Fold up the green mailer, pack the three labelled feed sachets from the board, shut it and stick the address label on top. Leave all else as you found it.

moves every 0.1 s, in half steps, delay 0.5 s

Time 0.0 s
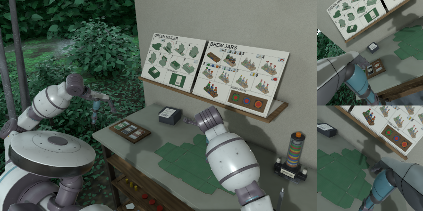C528 R551676468500600500563500578119t521486652i530630654m506630655e564678351 L413669545500600500437500422119t522514652i530370654m506370654e298674524

hold
R500496500 L500496500
R498484499e497492503 L498484499e509500505
R498468499e496480502 L498470499e513496506
R498456499e494464501 L498458499e516484506
R498448499e495460503 L498450499e521480507
R498444499501500498500e493456505 L501442498e525476508
R500446500e493454502 L501446498e519470505
R502454501e493456499 L500454500e512468502
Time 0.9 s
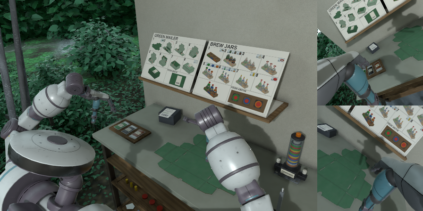C528 R551674468500600500563500578119t521486652i530630654m506630655e564677351 L413666545500600500437500422119t522514652i530370654m506370654e299674525

R502458501e494456498 L500458500e507468498
R500454500e494454498 L502454501501500498500e510468500
R500454500e496456499 L502454501e510468500
R500460500e496460499 L500460500e510470500
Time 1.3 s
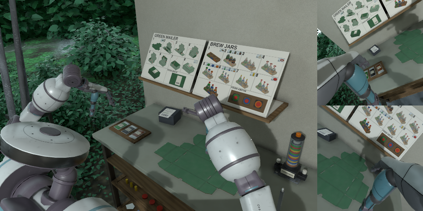C528 R551663468501600501563499578119t521486652i530630654m506630655e562669352 L413655545500600500437500422119t522514652i530370654m506370654e303670526

R502464501e496462499 L500462500e510470500
R502462501e496462499 L500462500e510470500
R500460500e496462502 L500460500e512470502
R500464500e496466502 L500464500e512474502
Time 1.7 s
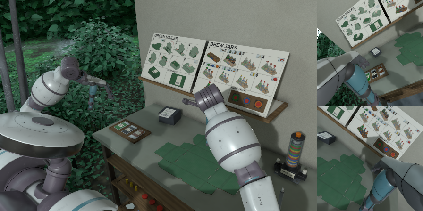C528 R551653468501600501563499578119t521486652i530630654m506630655e561660352 L413646545501600500437501422119t522514652i530370654m506370654e306663526

R500466500e497466500 L500468500e511474499
R500466500e496464499 L502468501499500502500e510474500
R500472500499500502500e495464496 L502472501e508476499
R502486501e497476497 L502484501e508488499
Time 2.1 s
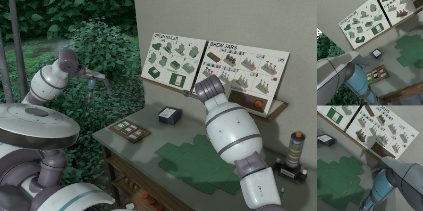C528 R551645468501600501563499578119t521486652i530630654m506630655e560651352 L413637545501600501437501422119t522514652i530370654m506370654e308657527

Le506500499
hold
R500500500
L500498500
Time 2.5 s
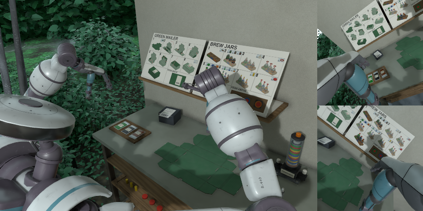C528 R551638468501600501563499578119t521486652i530630654m506630655e559644352 L413630545500600500437500422119t522514652i530370654m506370654e310651527

hold
L507506498500506500500e494496498
L526524493501520496500e476498491
L543540489501532493500e478506489
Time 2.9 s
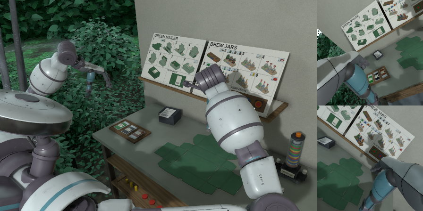C528 R551637469500600500563500578119t521486652i530630654m506630655e559641351 L413630546500600500437500422119t522514652i530370654m506370654e311650527

L550548487502538491500
L553546486500540490500
L556548486500540490500
L556548486500540490500e521550499
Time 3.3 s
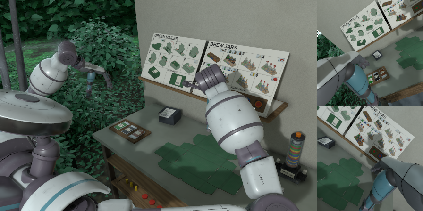C528 R551637468500600500563500578119t521486652i530630654m506630655e559641351 L414630545500600500435500424119t522514652i530370654m506370654e311650527

L553548486500540490500e520554498
L553548486500540490500
L551546488500540490500
L553548486500538490500
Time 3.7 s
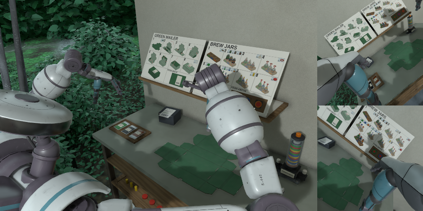C528 R551637468500600500563500578119t521486652i530630654m506630655e559641351 L425640542505600500417505445119t522514652i530370654m506370654e308654525

L553548486502538491500
L553548486502538491500
L553548486502540491500
L551548488500540490500
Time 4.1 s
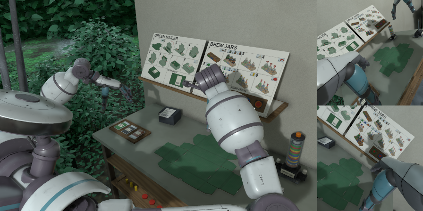C528 R551637468500600500563500578119t521486652i530630654m506630655e559641351 L436650540512599499405511471119t522514652i530370654m506370654e312663525

L553548486500538490500
L554548488501538493500
L554546488501540493500
L554548488502540491500
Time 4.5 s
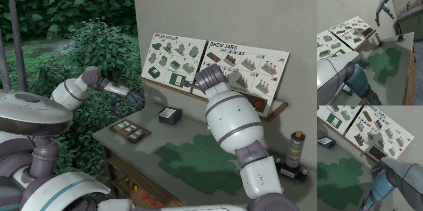C528 R551637468500600500563500578119t521486652i530630654m506630655e559641351 L447659537517598496401517498119t522514652i530370654m506370654e320672525

L553548486502538491500
L544540487501532493500
L526522493501518496500
hold
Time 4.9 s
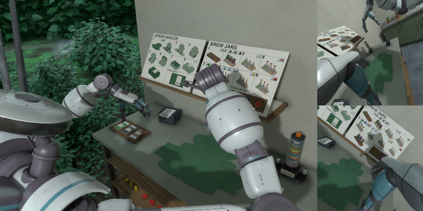C528 R551637468500600500563500578119t521486652i530630654m506630655e559641351 L458669534521597491406523526119t522514652i530370654m506370654e331681525

hold
hold
hold
hold
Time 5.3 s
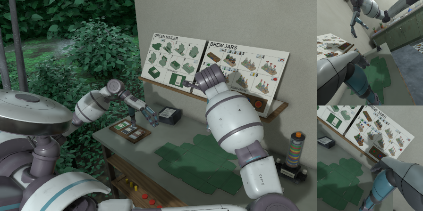C528 R551637468500600500563500578119t521486652i530630654m506630655e559641351 L469679532524596486417528549119t522514652i530370654m506370654e345689524

hold
R496502502499498502500
R493504502500498503500
R489508504501496506500
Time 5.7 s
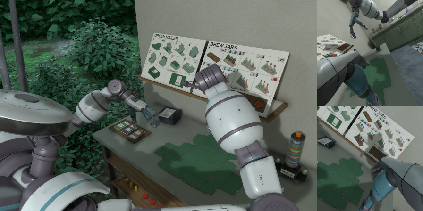C528 R551637468500600500563500578119t521486652i530630654m506630655e559641351 L468678532524596486417528549119t522514652i530370654m506370654e345689524

R486512504501494508500e499498494
R481514508500494513500e501500493
R478516508500494516500e501502493
R472520508500492518500e500504497
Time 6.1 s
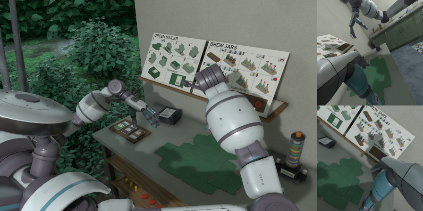C528 R550637469499600500562501578119t521486652i530630654m506630655e559641351 L468678532524596486417528549119t522514652i530370654m506370654e345689524

R468520510502490520500e499502494
R464520509502490523500e499502494
R460520508502490525500e500504487
R457518508503490531500e499504492
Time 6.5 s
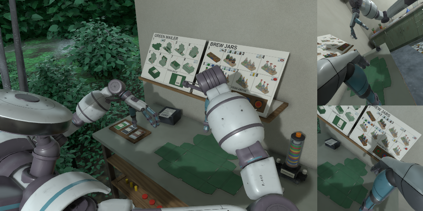C528 R547640470492600500559505580119t521486652i530630654m506630655e559641351 L468678532524596486417528549119t522514652i530370654m506370654e345688524

R454516509503490534500e499504492
R451514509503490537500e499504492
R450510508505492538500e499504489
R448504506505492541500e499504489
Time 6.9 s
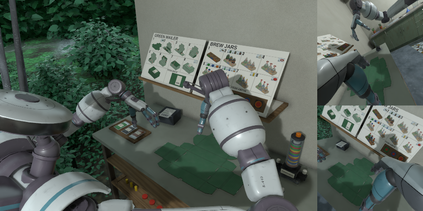C528 R539644471478598499553512584119t521486652i530630654m506630655e559642350 L468678532524596486417528549119t522514652i530370654m506370654e345689524

R448500506504494545500e499506489
R450494508505496548500e499506489
R452488507503498549500e499506489
R460480508504500552500e499506486
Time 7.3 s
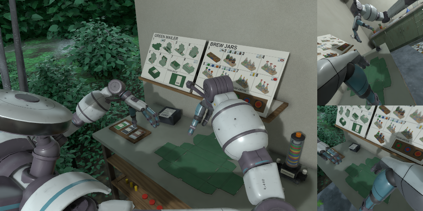C528 R527647473453588499541523588119t521486652i530630654m506630655e559643347 L468678532524596486417528549119t522514652i530370654m506370654e345688524

R465472510504504555500e499506486
R473466511504508558500e498506480
R483460514503510559500e498506483
R496454517503512562500e498506483
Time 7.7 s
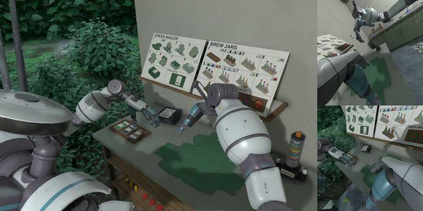C528 R516646475431572498530531590119t521486652i530630654m506630655e559644346 L468678532524596486417528549119t522514652i530370654m506370654e345688524

R509454520502514564500e498506483
R522454523499518564500e498506480
R532450524495522566500e497508482
R529444521491522570500e497506479
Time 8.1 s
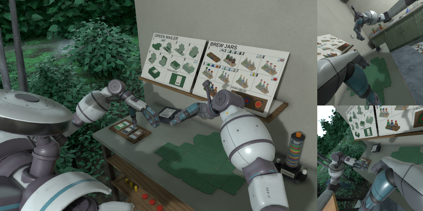C528 R508638477409541502519539590119t521486652i530630654m506630655e559645343 L468678532524596486417528549119t522514652i530370654m506370654e345689524

R519436515483522577500e497496472
R510436513475520583500e497494469
R513442513469518588500e497494466
R521458512465516590500e496496468
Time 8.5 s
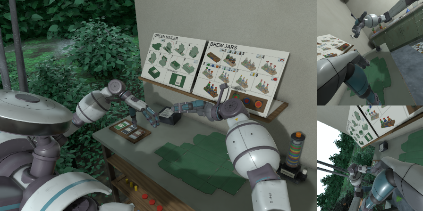C528 R511625483401492514509547588119t521486652i530630654m506630655e558646339 L468678532524596486417528549119t522514652i530370654m506370654e345689524

R531476513460516589500e495496472
R540490520459516591500e496496473
R554500532456516594500e498494493
R562510544455514598500e501494508
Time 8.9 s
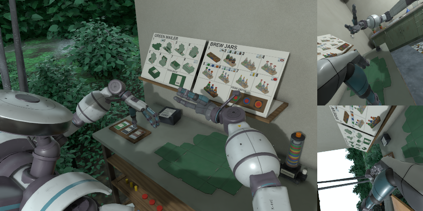C528 R515612486419450530493559581119t521486652i530630654m506630655e558645335 L468678532524596486417528549119t522514652i530370654m506370654e345689524

R564522548455514598500e503492513
R557542544454512600500
R548556537454512597500
R534568528454512594500
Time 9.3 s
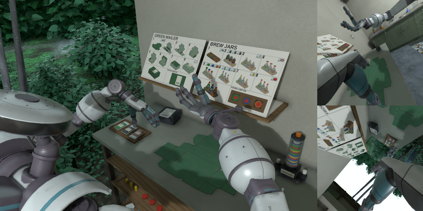C528 R524606491466424555461565565119t521486652i530630654m506630655e557644329 L468678532524596486417528549119t522514652i530370654m506370654e345688524

R520578519455512592500
R505584512453512591500
R496590505453512585500
R498590496453514578500
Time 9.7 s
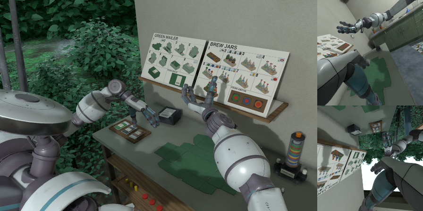C528 R541615502527448581423539550119t521486652i530630654m506630655e558643332 L468678532524596486417528549119t522514652i530370654m506370654e345689524

R510592490453520570500e503496513
R521590484450522560500e502500520
R521586478451520553500 L500500500
R512576473455518548500
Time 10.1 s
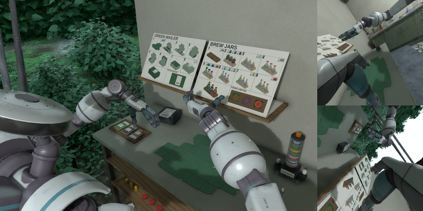C528 R544632505550497587414506550119t521486652i530630654m506630655e558642334 L468678532524596486417527549119t522514652i530370654m506370654e345689524

R501568467457518545500
R492558465459516544500
R489550463460514539500
R485542462462512536500
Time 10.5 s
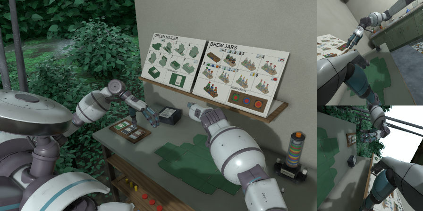C528 R547653502550549571424486564119t521486652i530630654m506630655e558641337 L468678532524596486417528549119t522514652i530370654m506370654e345689524

R482534462465510533500
R480528465467510530500
R480520468471508525500
R480516471475506524500
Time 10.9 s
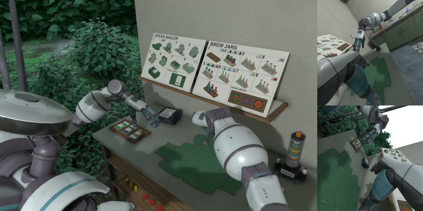C528 R546668494536581546437485576119t521486652i530630654m506630655e559641339 L468678532524596486417528549119t522514652i530370654m506370654e345688524

R482510472478504521500
R485508474480504517500
R488506480483504514500
R490504484487504513500
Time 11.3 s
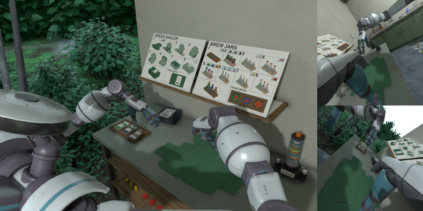C528 R542676485519596522446491584119t521486652i530630654m506630655e559640341 L468678532524596486417528549119t522514652i530370654m506370654e345688524

R492502488490502510500
R494500492492500506500
R495500496
hold
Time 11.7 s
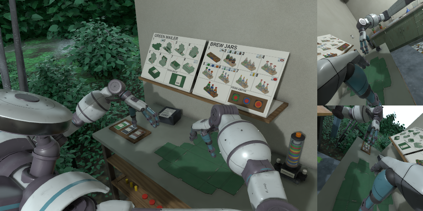C528 R537678479506600507450497586119t521486652i530630654m506630655e559640343 L468678532524596486417528549119t522514652i530370654m506370654e345688524

hold
hold
hold
Li498500500m500515500
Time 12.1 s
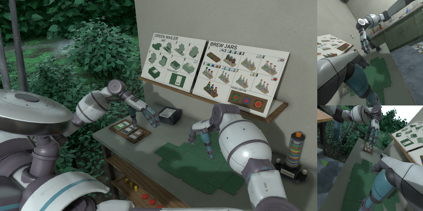C528 R536678476500600500451500587119t521486652i530630654m506630655e559640344 L468678532524596486417528549119t522514652i530370654m506370654e345688524

Li495500500m500547489
Li493500499m502567461
Li494500499m503554442
Lm503526454
hold
Lm500501494
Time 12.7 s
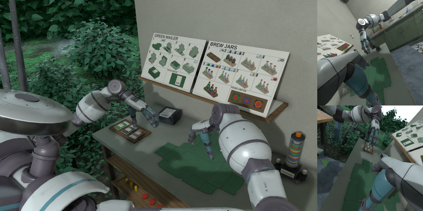C528 R535678476500600500451500587119t521486652i530630654m506630655e559640344 L468678532524596486417528549118t522514652i529370653m506380654e345688524

Lm500500498
hold
R502502501 L501502498t500499500i500508502
R504514511500498500500 L513514485499486502500t500495501i500512502
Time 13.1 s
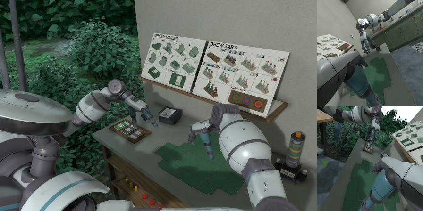C528 R535678476500600500451500587119t521486652i530630654m506630655e559640344 L468678532524596486417528549086t522514652i522371653m508445596e345688524

R508528522498494499500 L528530469499472504500t500492501i500513501
R511536530498492499500 L536542460501464506500t500491501i500511500
R513536531498492499500e501508537 L537542458499462504500t500490500i500510500
R513538531498492499500 L537542458500462503500t500490500i500510499
R511536530498490499500 L538540457500462503500t500489500i500511493
R509536530498490499500 L538540457500462503500t499489500i501511488
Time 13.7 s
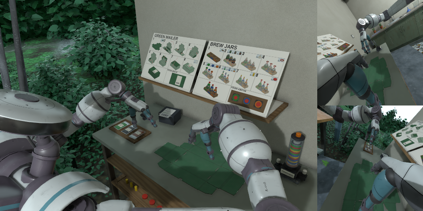C528 R536679477500600500450500587119t521486652i530630654m506630655e559640345 L469679531524596487416527546080t522512652i522378654m508446593e344689524

R510536532498492499500 L538542457500462503500t500490497i502509484
R512536533500492497500 L538542457500462503500t501490491i502506490
R511536530500492497500 L538540457500460503500t502489483i501503493
R511536530498492499500 L538542457499460504500t502491483i501503497
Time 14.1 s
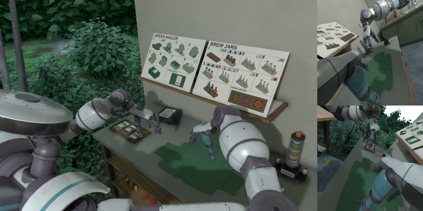C528 R538687483501600499445501584119t521486652i530630654m506630655e559643352 L477688523522597492405524522060t522499653i522393654m508446593e343693521

R511536530498492499500e495506540 L538540457501462506500t501496491
R510536532498492499500e494508539 L538542457502462504500t500496496i500501500
R511536530500492497500 L538540457502462504500t500498502i501503500m500500499
R511536530500492497500 L538540457502462504500t500501500i500500501m500500499
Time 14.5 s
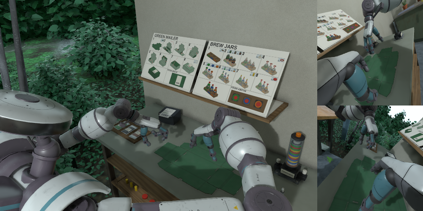C528 R540694490502600498440503580119t521486652i530630654m506630655e558647360 L484696515521598498402521496039t522485650i524407638m508446593e347699519

R511536530500492497500 L538542457501462506500t501499499i500499500m500501500
R513536531498492499500 L538542457501462506500t500497498i500503499m500500499
R512536533497490497500 L540542458501462506500t500499499i500499500m500500501
R510536532497490497500 L540542458501462506500i500499500
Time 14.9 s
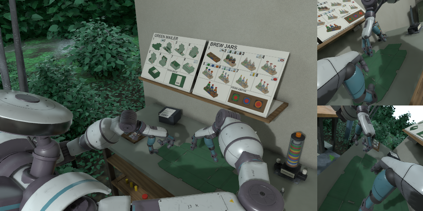C528 R543702496502600497435504576119t521486652i530630654m506630655e557649369 L492705506518598503406518469028t524476634i525410635m508446593e357707514

R510534529500492497500 L537540458501464506500m500500501e575522456
R506522518 L524526471502476504500
R502508507 L510510488
hold
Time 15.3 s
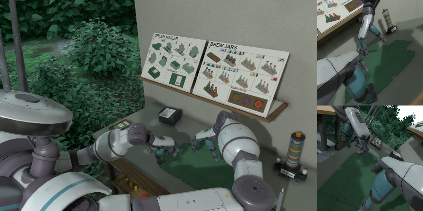C528 R545709502503600496431505572119t521486652i530630654m506630655e555653377 L500713498513599506418515445025t524474634i525411635m508446592e372715506

hold
hold
hold
R503500500
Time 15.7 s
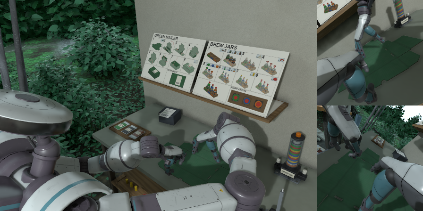C528 R547716508505600495427507568119t521486652i530630654m506630655e552656385 L507721490508599508432512427026t524474634i525410635m508446593e386720498

R503500500 L502502501
hold
L500502500
hold
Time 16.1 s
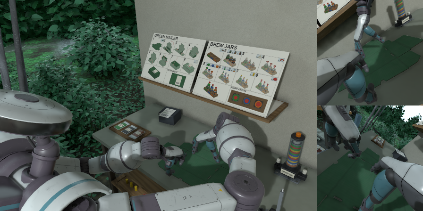C528 R547716508505600495427507568119t521486652i530630654m506630655e552656385 L507721490508599509433512427026t524474634i525410635m508446593e386720498

hold
R498514493 L501516498
R495528488e503504487 L501530498
R496542489 L501540498
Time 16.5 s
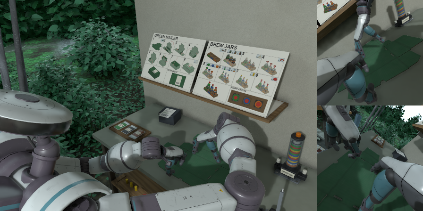C528 R547716508505600495427507568119t521486652i530630654m506630655e552656385 L507721490508599509433512427026t524474634i525410635m508446593e386720498

R498544496 L502536501
R498546499 L500532500
R500538500 L500526500
R500524500 L500514500
R501524498
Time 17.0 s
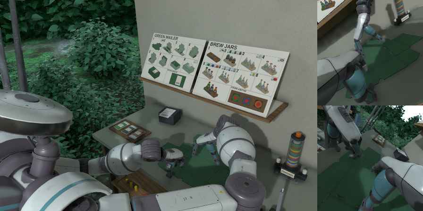C528 R547720507505600495427507568119t521486652i530630654m506630655e552657384 L507725490508599509433512427026t524474634i525410635m508446593e385721497

hold
Rm499502501
hold
Rm498502502
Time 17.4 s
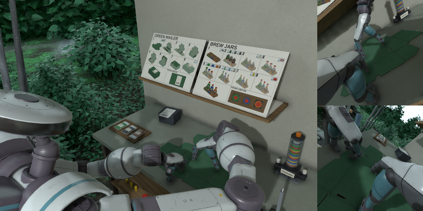C528 R546726506504600497427505568119t521486652i530630654m507629654e552660383 L507731490508599509433512427026t524474634i525410635m508446593e383724495

hold
L502502504
R500520500491500495500m498503501
hold
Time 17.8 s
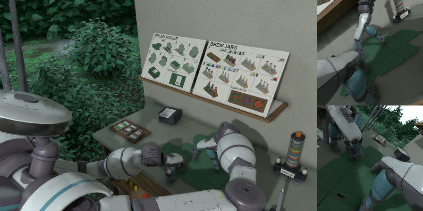C528 R546726506503600499427503568119t521486652i530630654m507629653e552661382 L507731490508599509433512427026t524474634i525410635m508446593e382724495

hold
Rm499504501 L503506503
L503510503
hold
Rm499504501
Rm499505501
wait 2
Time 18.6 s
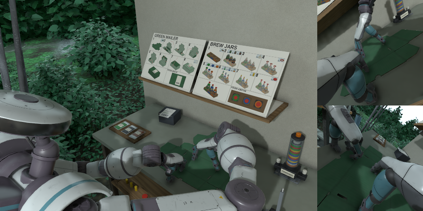C528 R546726506503600499427503568119t521486652i530630654m506629654e552662382 L507731490508599509433512427026t524474634i525410635m508446593e382724495

R502520501 L505504507
Rm498505500 L510504510
R502520501m498505500 L514506514
L514506514
Rm498505500 L513506516e505492507
L511506515
L508506512
